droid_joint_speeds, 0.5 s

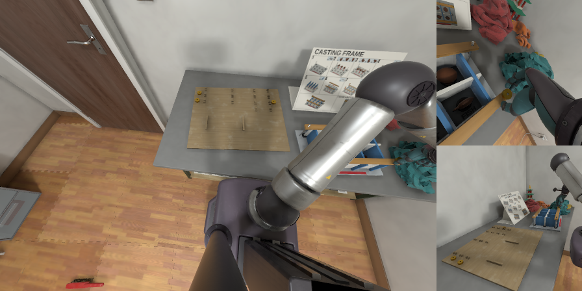R joints 33 46 -54 87 71 42 -57, 315 -542 118, -2 2 -100, 55 -84 -3, 34, tips 15 23 124, 23 71 126, 6 72 126, -10 41 65, -21 40 59. Torso joints 606. Base. Camera 3 161 671, 44 6 -90, 14 -99 0

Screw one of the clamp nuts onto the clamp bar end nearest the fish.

[0.71, 0.45, 0.48, -1.09, -0.37, 1.46, -1.37, 0.71, 0.000, 0.010, 0.000, 0.000, -0.012, 0.000, 0.000, -0.012, 0.000, 0.000, 0.000, 0.000, 0.000, -0.002, 0.003, 0.000, 0.000, 0.000, 0.000]
